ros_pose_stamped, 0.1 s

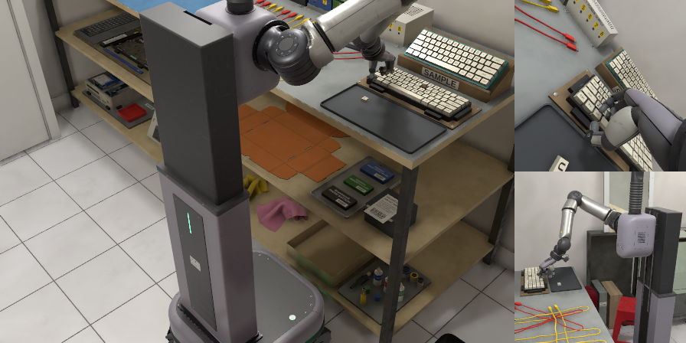R 495 -71 49, 0 0 -100, 100 -1 0, 11, tips 15 23 91, 15 56 92, 5 36 62, -8 34 55. Base. Camera -784 -1043 976, 50 60 -62, 75 -66 -4
pose: {position: {x: 0.4948, y: -0.0708, z: 0.0491}, orientation: {x: 0.710, y: 0.704, z: 0.001, w: 0.001}}
gripper: {position: 0.0108}
thumb: {thumb_x: 0.0145, thumb_y: 0.0229, thumb_z: 0.0908}
index: {index_x: 0.0146, index_y: 0.0561, index_z: 0.0918}
middle: {middle_x: 0.0054, middle_y: 0.0365, middle_z: 0.0619}
ring: {ring_x: -0.0083, ring_y: 0.0340, ring_z: 0.0551}
base: {forward: 0.0000, left: 0.0000, turn_left: 0.000}

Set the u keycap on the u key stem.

pose: {position: {x: 0.4453, y: -0.0762, z: 0.0485}, orientation: {x: 0.700, y: 0.714, z: 0.001, w: 0.001}}
gripper: {position: 0.0106}
thumb: {thumb_x: 0.0146, thumb_y: 0.0225, thumb_z: 0.0908}
index: {index_x: 0.0146, index_y: 0.0559, index_z: 0.0919}
middle: {middle_x: 0.0054, middle_y: 0.0366, middle_z: 0.0618}
ring: {ring_x: -0.0082, ring_y: 0.0341, ring_z: 0.0550}
